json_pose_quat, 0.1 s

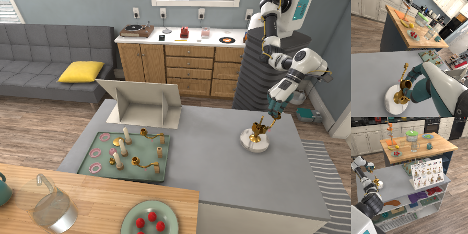R 541 -567 237, 7 1 -100, 9 -100 -1, 19, tips 15 31 124, 23 65 125, 6 64 125, -10 43 56, -22 42 51. Base. Camera 937 -1201 798, -68 29 -68, 42 91 -3
{"arm": {"position": [0.541, -0.567, 0.237], "rotation": [0.005, -0.998, -0.047, -0.035], "gripper": 0.019, "thumb": [0.015, 0.031, 0.124], "index": [0.023, 0.065, 0.125], "middle": [0.006, 0.064, 0.125], "ring": [-0.010, 0.043, 0.056], "little": [-0.022, 0.042, 0.051]}, "base": [0.000, 0.000, 0.000]}

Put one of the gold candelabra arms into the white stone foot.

{"arm": {"position": [0.550, -0.550, 0.233], "rotation": [0.012, -0.998, 0.041, -0.037], "gripper": 0.004, "thumb": [0.018, 0.054, 0.116], "index": [0.021, 0.049, 0.120], "middle": [0.006, 0.055, 0.122], "ring": [-0.010, 0.042, 0.056], "little": [-0.021, 0.041, 0.052]}}
